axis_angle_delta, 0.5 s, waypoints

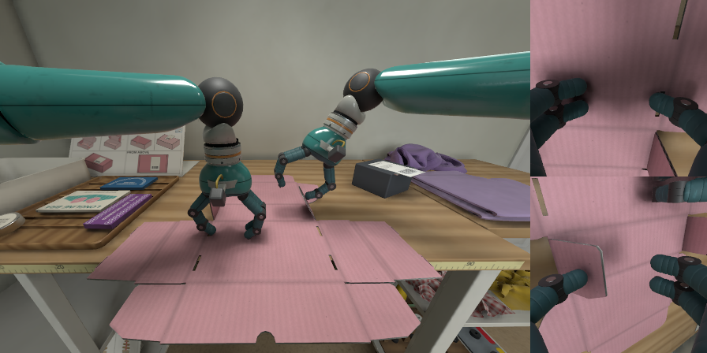R 564 -68 65, 1 50 -87, 0 87 50, 57, tips 0 -37 135, 12 36 137, -12 37 137. L 486 68 10, 0 0 -100, 0 100 0, 56, tips 0 37 136, 12 -36 137, -12 -36 137. Base. Head 0 22. Camera 200 -1 243, 93 0 -37, 0 -100 0

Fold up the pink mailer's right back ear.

right position: 0.1 3.6 -3.4; rotation: 0.53 -0.79 -0.33 0.1; gripper: 5.6; thumb: 0.0 0.1 0.1; index: 0.0 0.0 0.0; middle: 0.0 0.0 0.0
left position: -0.1 0.1 -0.5; rotation: -0.47 0.86 0.20 0.2; gripper: 6.0; thumb: 0.0 0.2 0.1; index: 0.0 -0.1 0.1; middle: 0.0 0.0 0.0
head: 0.1 0.0
